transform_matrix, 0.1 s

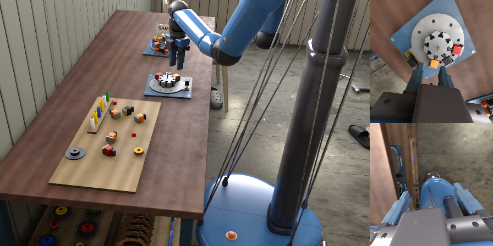R 178 -494 107, 0 0 -100, -94 -33 0, 94. L 413 -145 97, 0 0 -100, 81 -58 0, 34. Base. Camera 110 1288 783, 14 -82 -55, -98 -21 5
right matrix: 0.328 -0.945 -0.001 0.178 -0.945 -0.328 0.005 -0.494 -0.005 -0.001 -1.000 0.107; gripper: 0.094
left matrix: 0.581 0.814 0.002 0.413 0.814 -0.581 0.001 -0.145 0.002 0.001 -1.000 0.097; gripper: 0.034
base: 0.000 0.000 0.000

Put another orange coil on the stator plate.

right matrix: 0.328 -0.945 -0.001 0.178 -0.945 -0.328 0.004 -0.493 -0.004 -0.001 -1.000 0.108
left matrix: 0.588 0.809 0.002 0.425 0.809 -0.588 0.001 -0.089 0.002 0.001 -1.000 0.100; gripper: 0.042
